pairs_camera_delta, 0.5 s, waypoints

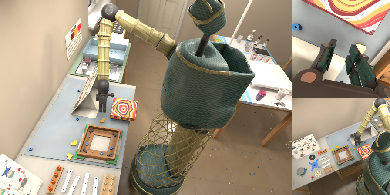R -336 83 1568, -16 72 67, 9 69 -72, 35. Base. Camera 2067, 16 -71 -68

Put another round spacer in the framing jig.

position x=+17 y=-87 z=+113 rotation rx=+1.5 ry=-3.3 rz=-3.1 | base forward=+0 left=+0 turn_left=+0.0
